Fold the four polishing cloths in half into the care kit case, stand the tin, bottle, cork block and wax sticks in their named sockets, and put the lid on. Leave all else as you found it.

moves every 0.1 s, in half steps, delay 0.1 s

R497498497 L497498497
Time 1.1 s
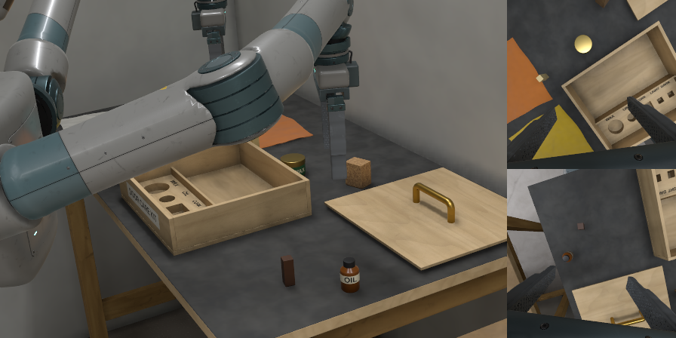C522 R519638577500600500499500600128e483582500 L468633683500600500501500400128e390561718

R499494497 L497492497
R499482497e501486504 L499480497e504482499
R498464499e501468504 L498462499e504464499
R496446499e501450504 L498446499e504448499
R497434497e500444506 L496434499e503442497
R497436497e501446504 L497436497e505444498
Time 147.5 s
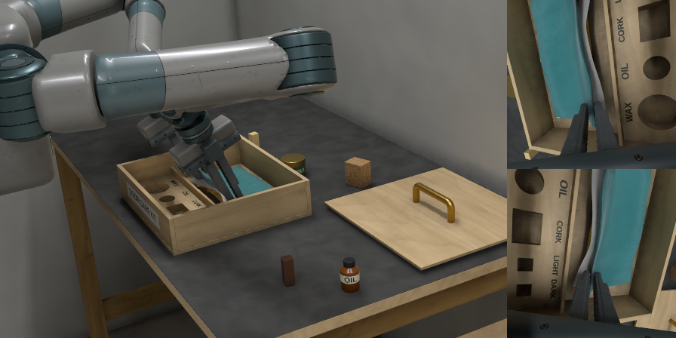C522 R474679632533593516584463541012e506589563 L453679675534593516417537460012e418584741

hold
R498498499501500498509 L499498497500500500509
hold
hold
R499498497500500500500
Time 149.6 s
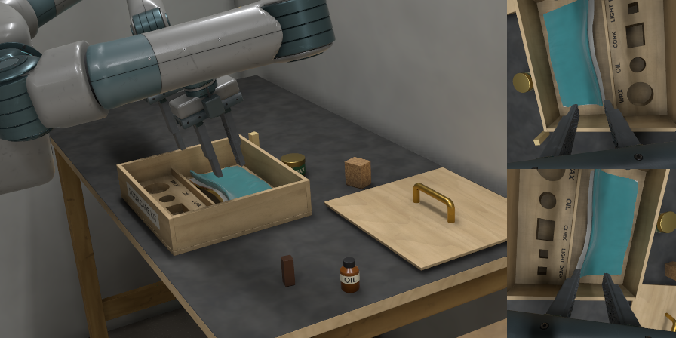C522 R472659631519598509588479543040e505573558 L451659675519598509412521458045e411565744

R541458481491500520510 L538458513491500520515
R544460477491500518500 L541460515491500518500
R542464479494500517510 L540466514492500516515
R536470483495500513500 L534470512493500513500
R526480488495500509500 L522478510495500509500
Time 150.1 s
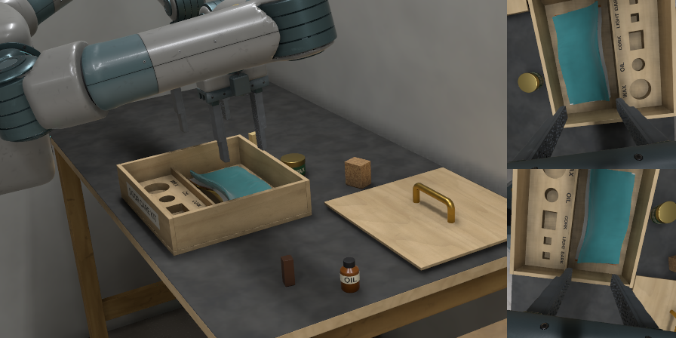C522 R480650628504600502590495544070e505570547 L459651678504600502410505457090e409562744

R513488492496500505500 L511488506
hold
hold
hold
hold
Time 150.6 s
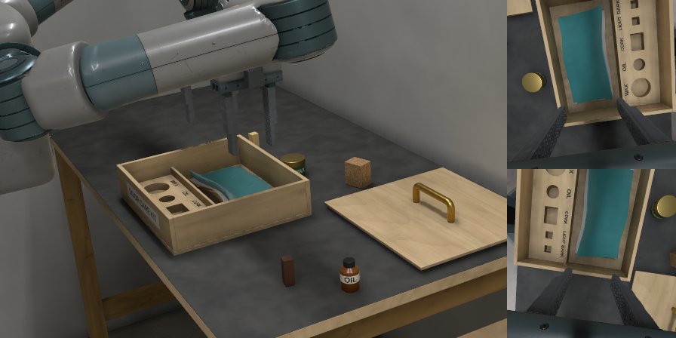C522 R484648626500600500590500544070e505569545 L462648680500600499410500457090e409562744

R507500481 L511502500502500501497
R517502464500500500497 L525504502e517502489
R529502442 L539508503e525506483
R536502428 L547508504e524510485
R542502417 L554510504e530516481
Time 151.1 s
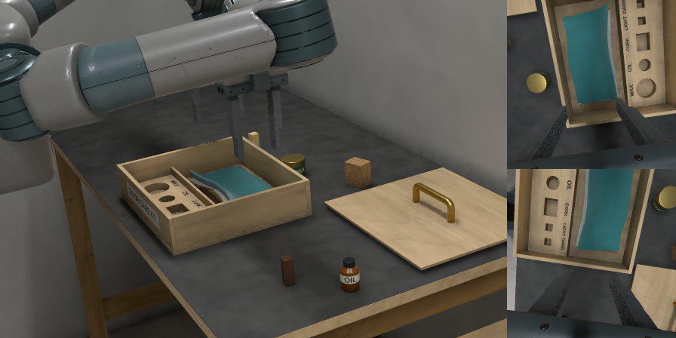C522 R487648620500600500590500544067e504570539 L467649680500600500410500457087e411562742

R544502412500500500497 L559512506500500500497e533518480
R548504407 L563514508e536520477
R549504403 L567514509e537520475
R553506400 L567516509501500498500e537522473
R551504399 L565518508501500498497e535524474
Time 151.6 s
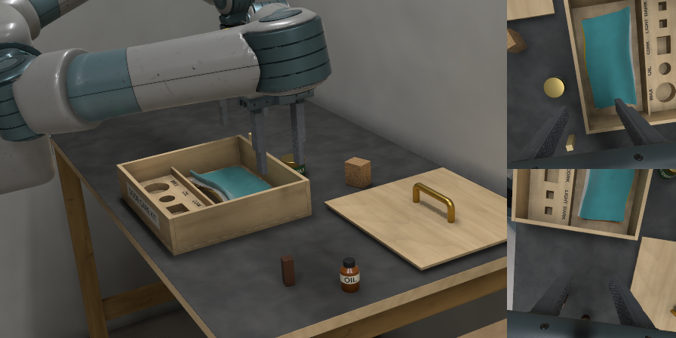C522 R498649601499600500590501544064e500573518 L480652682499600500410499457084e418565738

R549504403 L561518507e532524475
R546506406499500497496 L557520507e533524473
R544508414 L550520507
R541510421 L544522507
R538516429e473516452 L536526506
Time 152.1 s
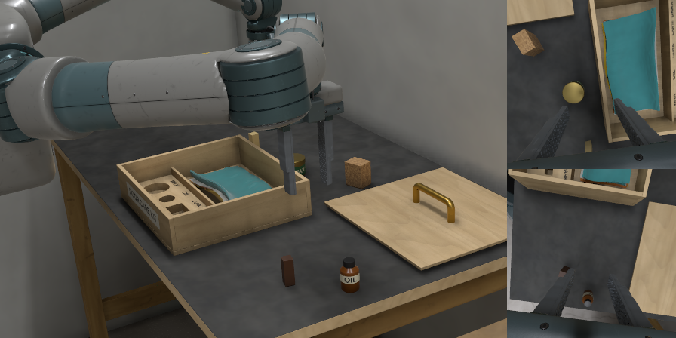C522 R508651582500600500590500544060e492577498 L492656683499600500410499457081e425570732

R535526432e474512459 L530534504
R532538433e475520462 L528540506
R534550436e477524464 L526546505
R530558439 L522550504
R528558444 L520548503
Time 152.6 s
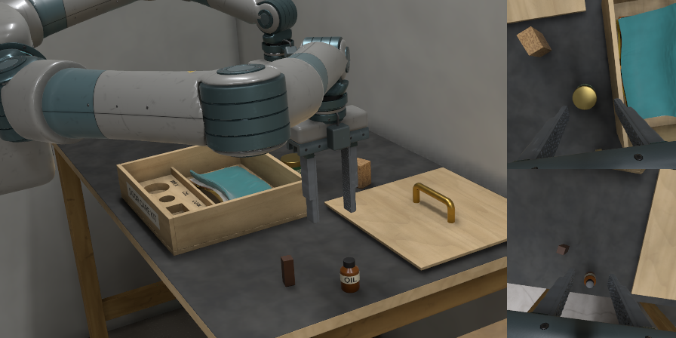C522 R517659565500600500590500544060e486581487 L501665684499600500410499457081e430576729

R522552455 L514542503
R517540466 L511532504
R509524480 L506520502
hold
R499500497
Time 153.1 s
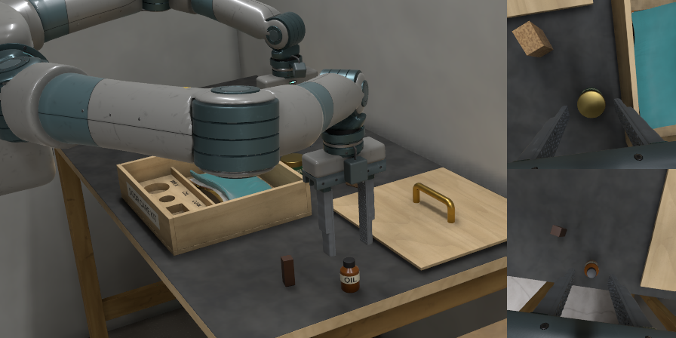C522 R522669557500600500590500544060e482586483 L504673685499600500410500457081e433582727

hold
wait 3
R497496503
L495496502
hold
R497496503
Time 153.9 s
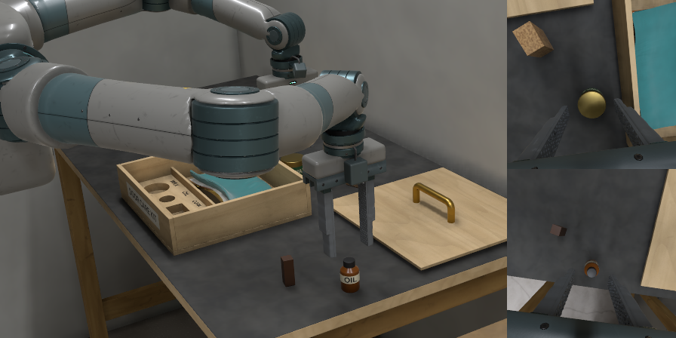C522 R522669557500600500590500544060e482586483 L504673685500600500410500457081e433582726

hold
hold
R497506501500500500497 L498504499500500500497
R498516499 L498512499
R498526499 L498520499
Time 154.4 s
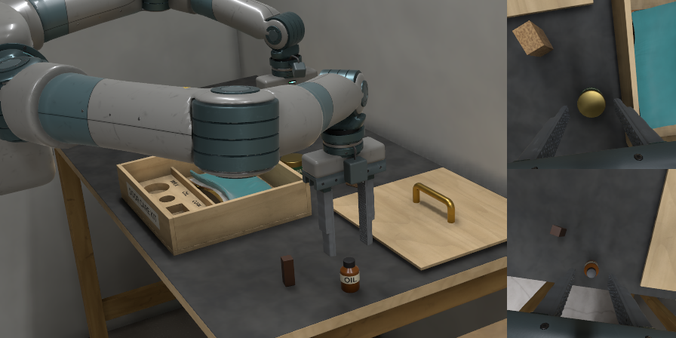C522 R522669557500600500590500544057e482586483 L504673685500600500410500457078e433582727

R498534499500500500496 L497524501500500500497
R497538501 L497526501
R497540501500500500497 L497526501e504516495
R497536501 L497524501e507512492
R497532501 L497522501501500498497
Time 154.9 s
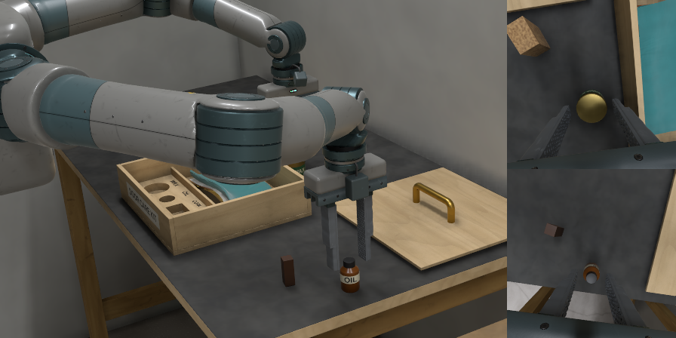C522 R522677557500600500590500544050e483589484 L504678685499600500410500457075e433586726

R497526501 L497518501
R497518501 L497512501
L497506501
R497502501500500500497
hold
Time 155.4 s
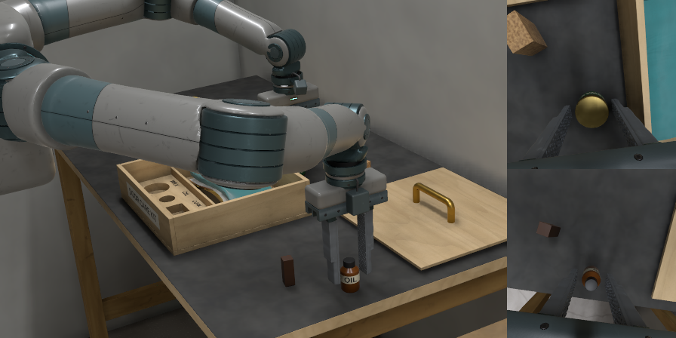C522 R522682557500600500590500544050e484591484 L504682685500600500410500457072e434587726

hold
hold
hold
R498498499500500500494 L497498501498500499494
hold
R498498499500500500494 L497498501500500500494
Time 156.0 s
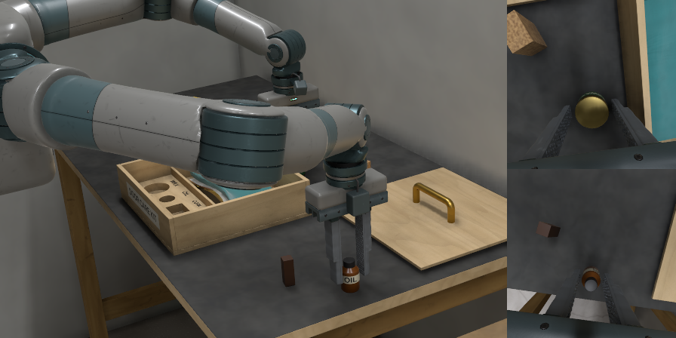C522 R522682557500600500590500544041e484591484 L504682685500600500410500457067e434587726

R497496501
R497496501501500498494 L497498501500500500494
hold
R497498501500500500494 L497498501500500500494
hold
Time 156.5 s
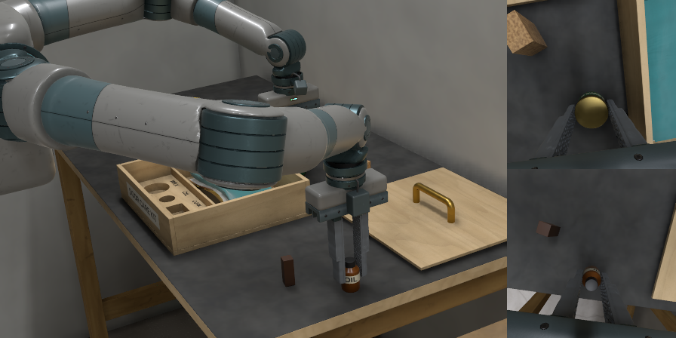C522 R522682557500600500590500544031e484591484 L504682685500600500410500457055e434587726

hold
hold
R497484501 L496484501
R497470501 L496468501
R495454502 L496448501
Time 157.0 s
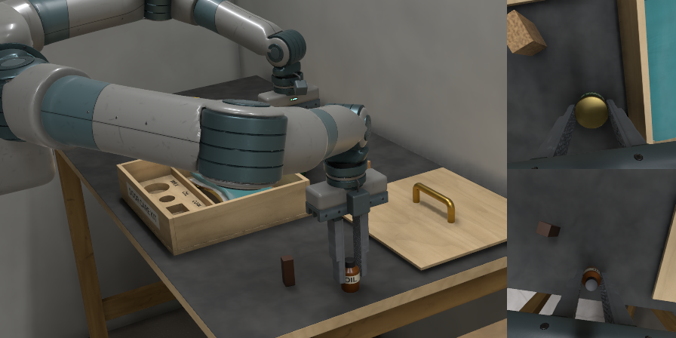C522 R522682557499600500590500544030e484591484 L504682685500600500410500457055e434587726

R493446502 L494436500
R492440504 L494430500
R494438504e501476503 L494430500e496460499
R494444504 L494438500
R492450504 L492444499
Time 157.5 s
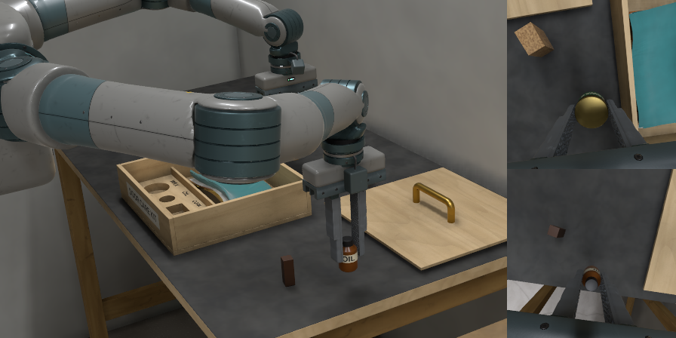C522 R521671558500600500590500544030e483588483 L503670685500600500410500457055e432580727

R488458509 L482456498
R483464513 L472462494
R474468520 L454470492
R463472525 L438472490
R455474531 L422476487e466474530
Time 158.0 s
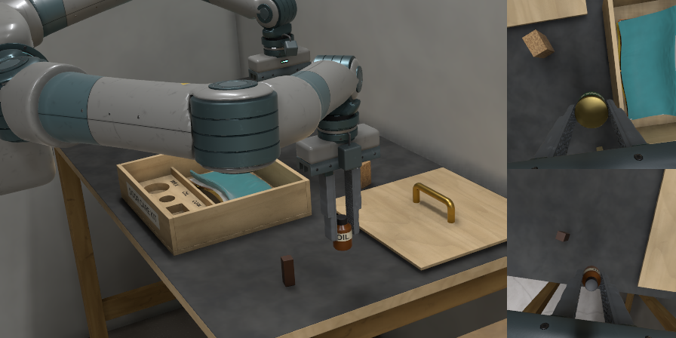C522 R519663559500600500590500544030e482584483 L499660684500600500410500457055e429574729

R451474536 L412478486e463474532
R448478539 L411482483e464476530
R447480541 L411488483e467484528
R448486539 L411492481e470488525
R450490539 L409498480e470490525
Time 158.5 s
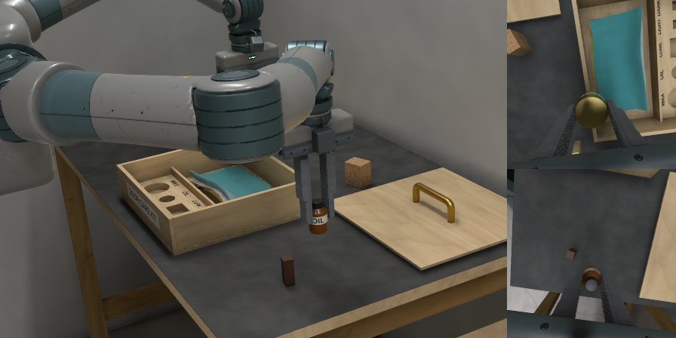C522 R509658567500600500590500544030e484582486 L482656680501600501410501457055e421568736

R452494538 L406500479e470492523
R454496539 L402500476e471492522
R454496539 L399500475e471490522
R454498541 L397500474
R453498543 L398502476
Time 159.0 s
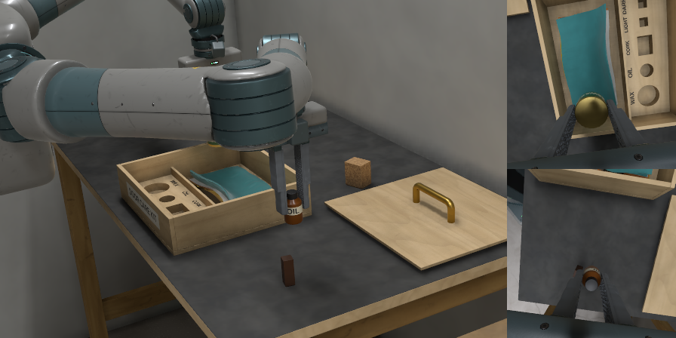C522 R499657575500600500590500544030e488581491 L462656675501600500410501457055e414565741

R452498545 L401502475
R452498546e527488548 L406504477
R452498546 L414504478
R452498546 L428506481
R452498545 L438508482
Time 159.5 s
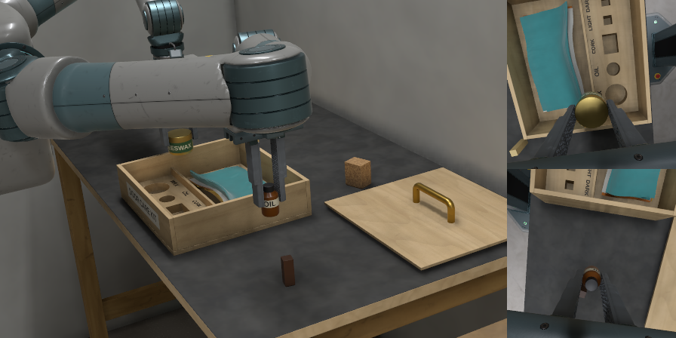C522 R489657584500600500590500544030e493579500 L442657670501600501410501457055e410564744

R452498545 L450510484
R452498545 L458516487e504508499
R454498545 L465524490e506512500
R455498543e521488565 L471530492
R458496540 L477532494
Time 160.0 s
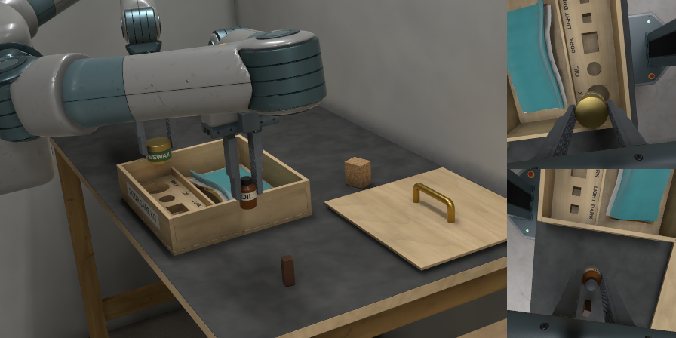C522 R479657594500600500590500544030e499577512 L431660667500600500410500457055e411566744

R459496538 L482534496
R462498535 L489534496
R465498532 L494534498
R468498529 L496534499
R472498526 L498532499
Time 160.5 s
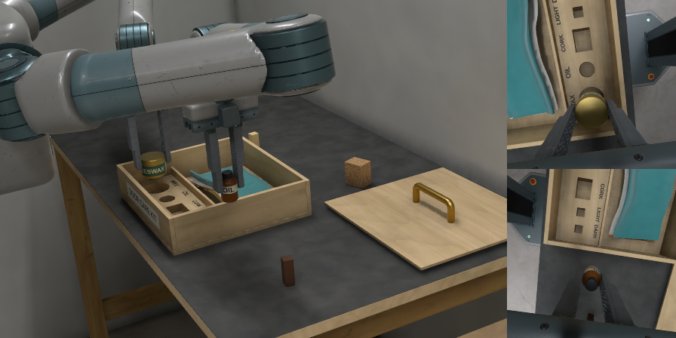C522 R471657602500600500590500544030e503575525 L428668666500600500410500457055e413572744

R476498521 L498528499
R481498519 L498520499
R488498511 L498512499
hold
hold
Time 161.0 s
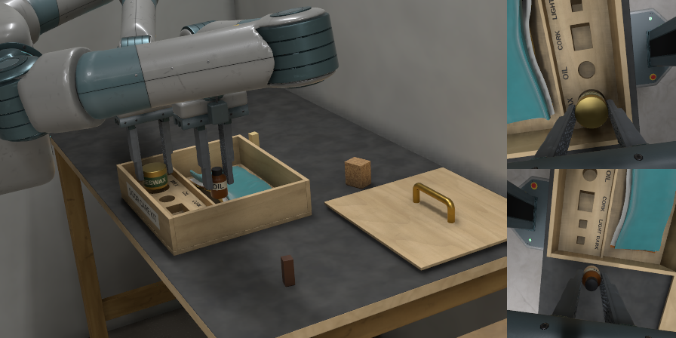C522 R467657607500600500590500544030e504575532 L428674666500600500410500457055e415577744

hold
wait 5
L498502499
L498506499
R498500499 L498510499
L498512499
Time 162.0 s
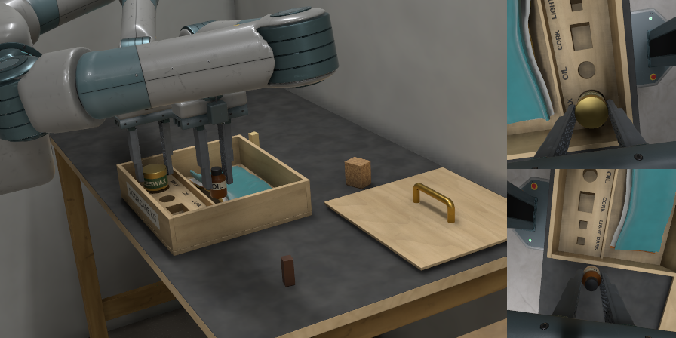C522 R467657607500600500590500544030e504575532 L428675666500600500410500457055e415577744

L498512499
L498510499
hold
hold
hold
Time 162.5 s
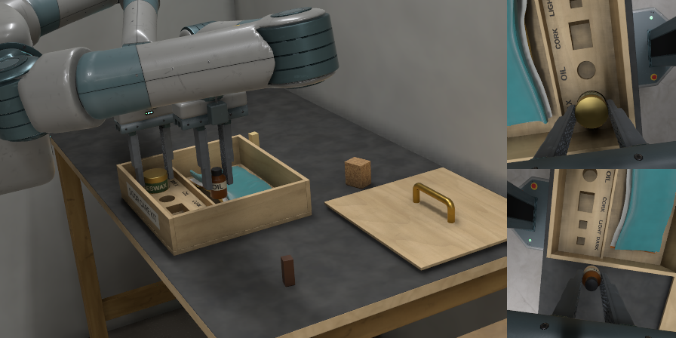C522 R467657607500600500590500544030e504575532 L428677666500600500410500457055e415580744

hold
hold
hold
L499498497
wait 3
L498502499
L498506499
L498512499
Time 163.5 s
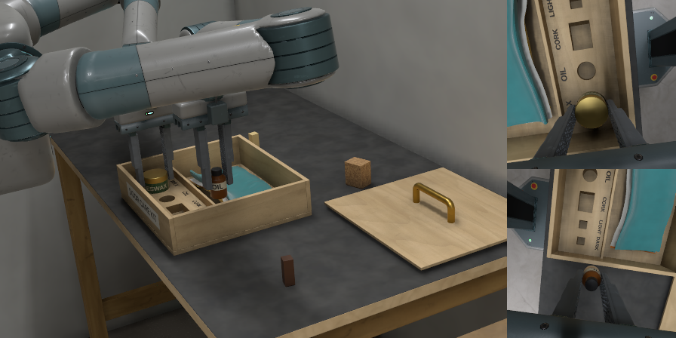C522 R467657607500600500590500544030e504575532 L428677666500600500410500457055e416580743

L498512499
L498512499
L496510501
hold
hold
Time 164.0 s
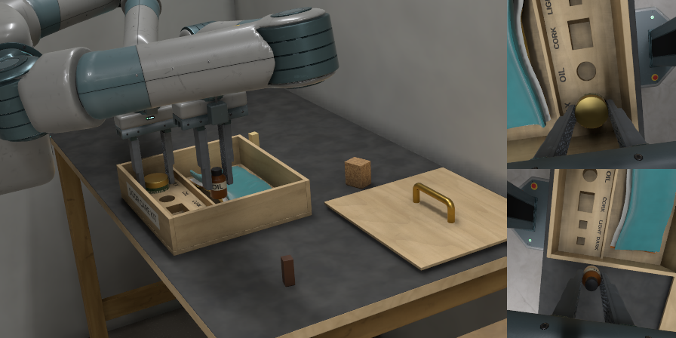C522 R467657607500600500590500544030e504575532 L428680666500600500410500457055e416582743

hold
L498500499500500500510
hold
hold
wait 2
R496498501 L498488499
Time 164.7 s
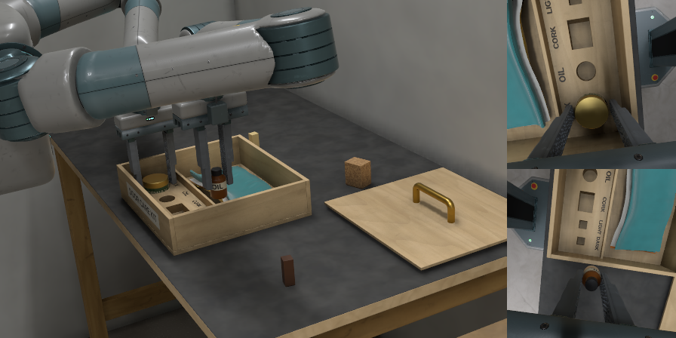C522 R467657607499600500590500544030e504575532 L428680666500600500410500457065e416583743

L497476501
R495498502 L497464501
R495498502 L498456499
R492498504 L499452497
R492498504 L498450499e489454500
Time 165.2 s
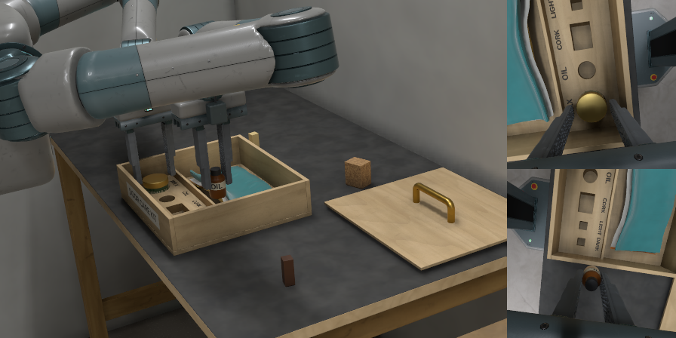C522 R466657607500600500590500544030e504575533 L428674666500600500410500457065e415579744

R492498504 L498450499
R492498504 L499452502500500500497
R492498506 L505456510
R491498507 L515458524500498500500
R490498509 L528458546
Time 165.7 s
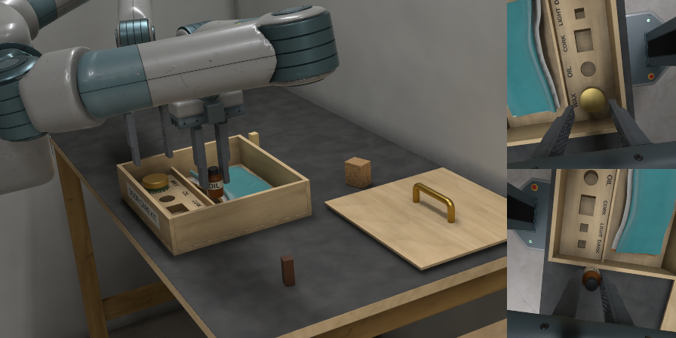C522 R465657608500600500590500544030e505575535 L429664667500600500410500457062e412569744

R490498509 L539456565500496500496
R487498512 L548460581
R483498519 L556464588500496500497
R477498528e504492548 L560472587e443494529
R471500539 L562480583500496500500
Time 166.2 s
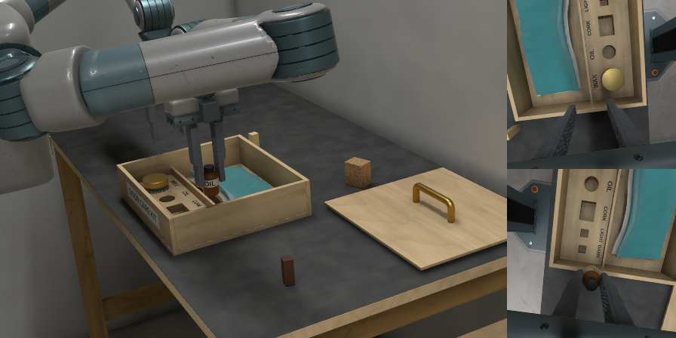C522 R462657611500600500590500544030e505575539 L439656682500600500411500454055e399565751

R468500548 L562488577
R462500554 L562496569501496498497
R459498562 L566500566
R454500564 L570504565503496499500e509510499
R452500568 L574504567503496499500e517510495
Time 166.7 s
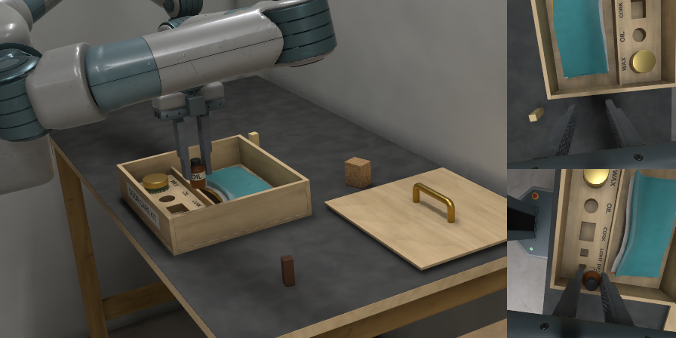C522 R455657623500600500590500544030e506574555 L453654698500600499412499453052e392566755

R452500568 L576506565503496499497e522510493
R455500567 L575508563501496498500e524514492
R456500565 L572510560
R458500559 L566510553501496498500
R460500554e478498573 L560510547503498499496
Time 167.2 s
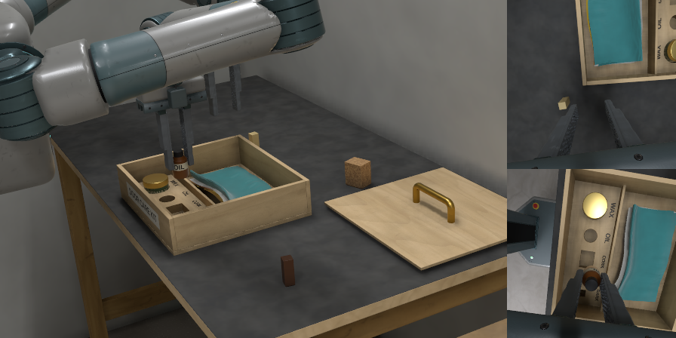C522 R445658637500600500590500544030e503574576 L469657713499600499413499450049e396569754

R464500547 L550512539503498499500
R469502538 L542512532
R474506531 L532518522
R479512524 L524526515501498498500
R482522521 L519536511
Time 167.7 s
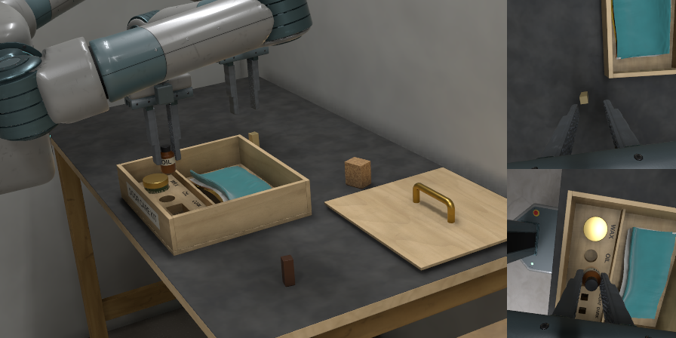C522 R438659647500600500590500544030e499574589 L479660721499600500414499449045e401572752

R483528517 L515540512501498498497
R485534512 L512538508e517522493
R490534509 L509530505e515514493
R494534504 L504516499
R496534499
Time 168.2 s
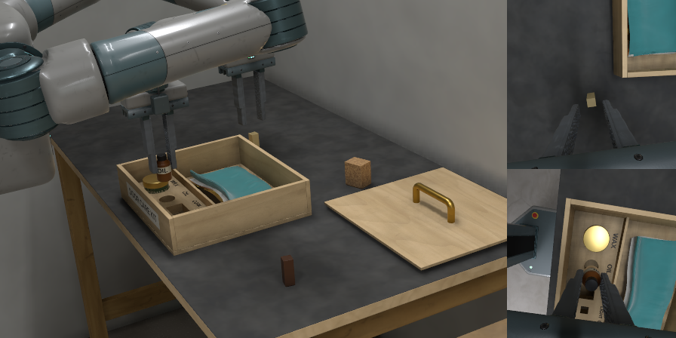C522 R436665651500600500590500544030e497579595 L482668723500600500414500448042e404577751

R498534495
R499534497
R499530497
R499524497
R499514497
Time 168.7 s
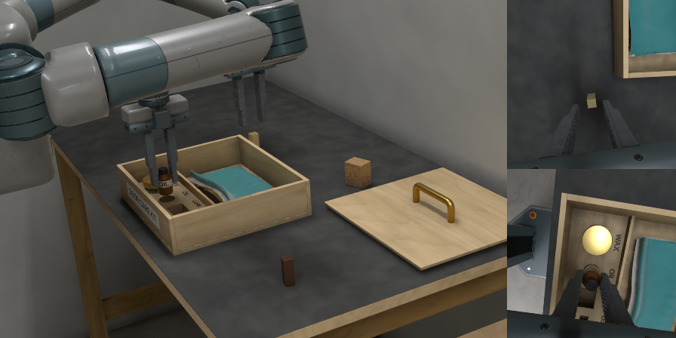C522 R435673651500600500590500544030e497585596 L482669723500600500414500448042e405577751

L499498497
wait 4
R499498496
L499496496
hold
hold
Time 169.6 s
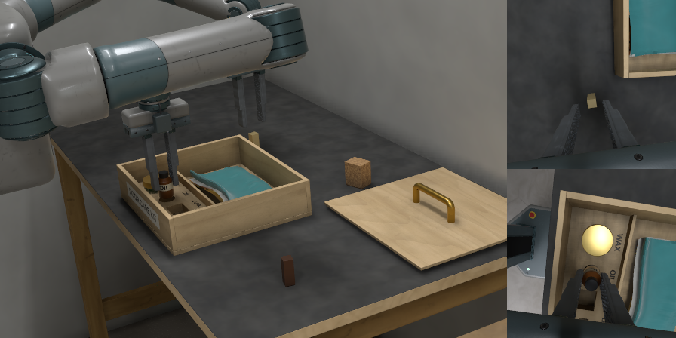C522 R435674651500600500590500544030e497586596 L482669723500600500414500448042e405577751

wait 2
R499500497
R499504497
R499510497
R499512497
R499512497
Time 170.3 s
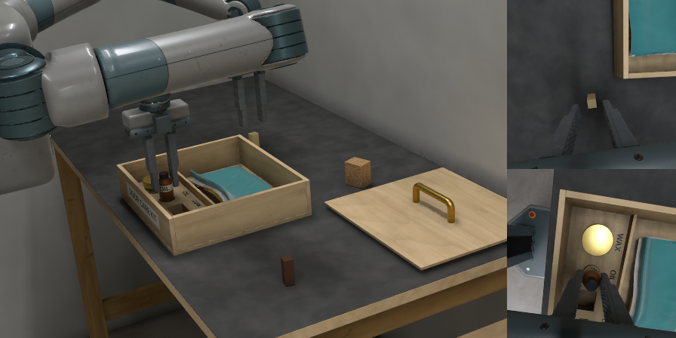C522 R435675651500600500590500544030e497587596 L482669723500600500414500448042e405577750

R499510497
hold
hold
hold
R499502497
R499506497
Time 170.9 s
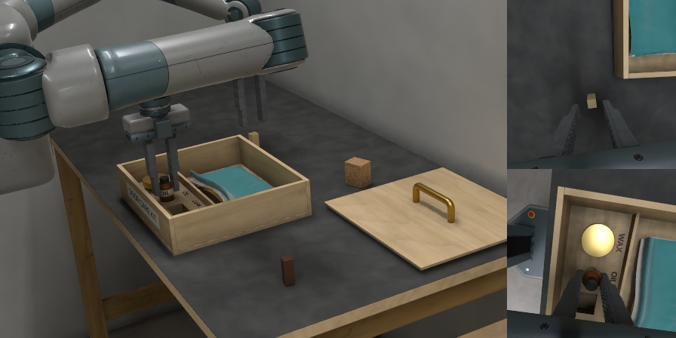C522 R435677651500600500590500544030e497588597 L482669723500600500414500448042e405577750

R499510497
R499510497
R499510497
R499508497
R499506497
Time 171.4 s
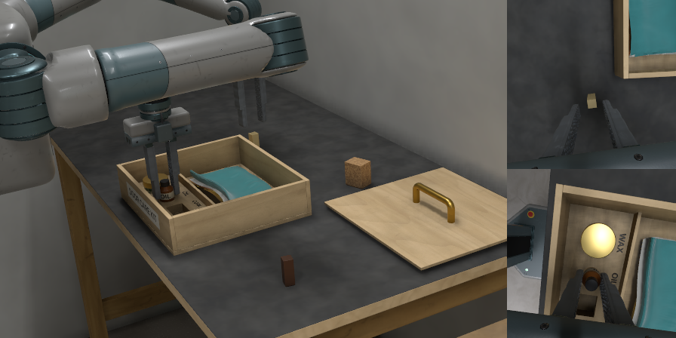C522 R435679651500600500590500544030e497590597 L482669723500600500414500448042e405577750

hold
hold
R499500497500500500514
R499498497
hold
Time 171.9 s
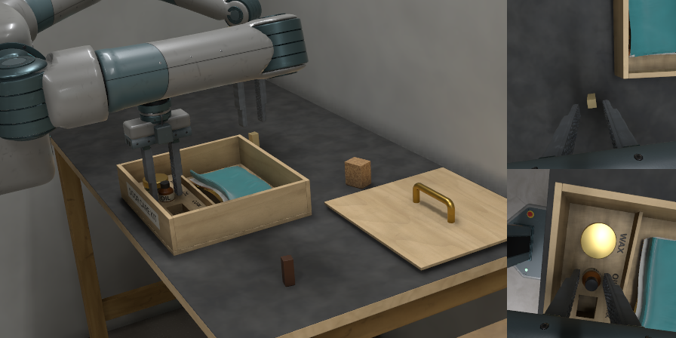C522 R435680651500600500590500544044e497591597 L482669723500600500414500448042e405577750

hold
hold
R499488497
R501476498e501478496
R501464498
R499456497
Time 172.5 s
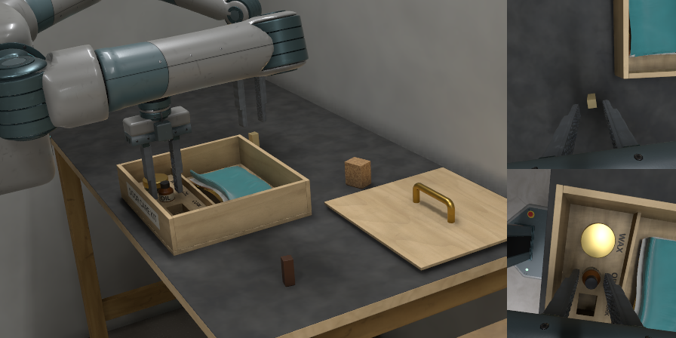C522 R435678651500600500590500544044e497589597 L482669723500600500414500448042e405577750

R499450497
R499450496
R501450498
R503454499
R513456500
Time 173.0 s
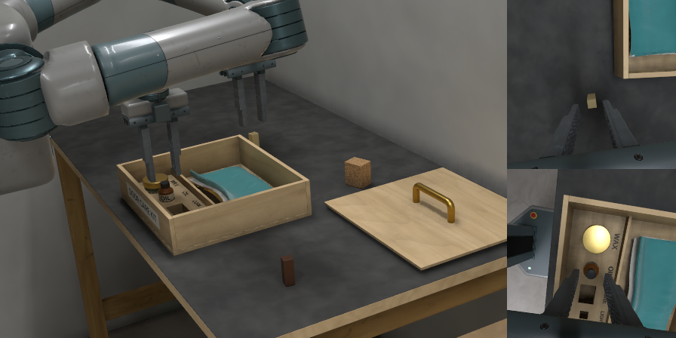C522 R436668651500600500590500544044e497582596 L482669723500600500414500448042e405577750

R529460502500498500504
R556462503500496500500
R578462507500492500500
R601464508500492500500
R613468511501490498504e516482444
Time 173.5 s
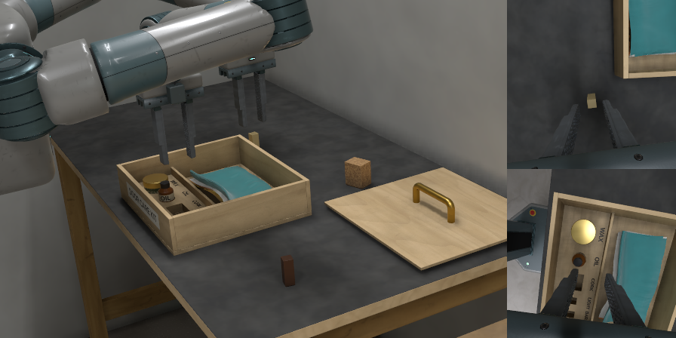C522 R446660652499600500588501547048e499576589 L482669723500600500414500448042e405577750

R617474512501490498500e514488448
R615482511501488498500 L499498497
R611490510500490500500
R611496510501490498500
R613498511501490498500
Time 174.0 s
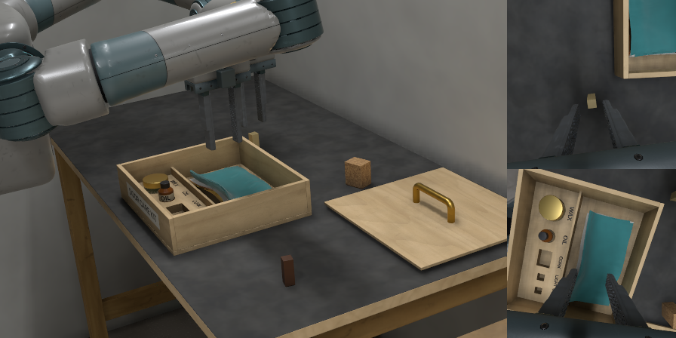C522 R471655655499600500585501553052e502575578 L482669723500600500414500448042e405577750

R615500511501488498503
R619502513501488498500
R621504513501488498500
R621504511501490498500
R619504511501490498500
